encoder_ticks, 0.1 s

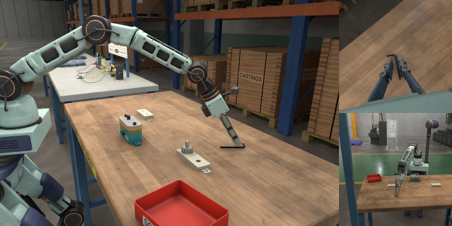R joints 11 56 -6 62 11 32 -9, 793 -189 39, 50 -11 -86, -21 -98 1, 18. Torso joints 324. Base. Camera 373 -1008 431, 20 93 -31, 98 -21 0
2172,2685,1974,2753,2168,2407,1948,18,324,0,0,2048

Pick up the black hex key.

2166,2683,1967,2764,2169,2402,1961,18,324,0,0,2048
